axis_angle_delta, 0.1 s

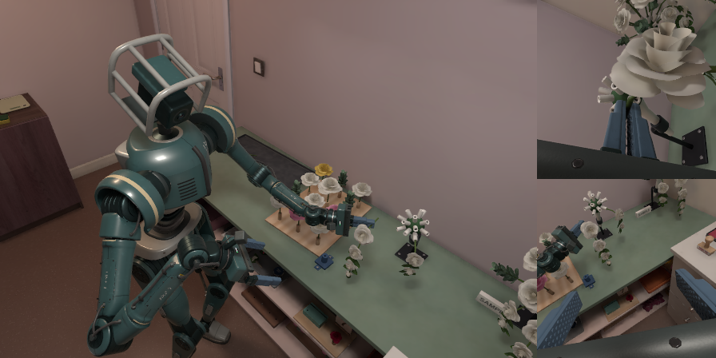R 439 -176 412, 63 59 -51, 68 -73 0, 110. L 653 261 246, 99 13 9, 11 -15 -98, 4. Base. Camera 665 -726 1147, -30 73 -61, 92 40 2

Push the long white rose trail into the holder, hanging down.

right position: 0.0 0.0 0.0
left position: 4.1 -2.9 -0.9; rotation: 0.60 -0.13 -0.79 8.8; gripper: 0.0
base: 0.0 0.0 0.0
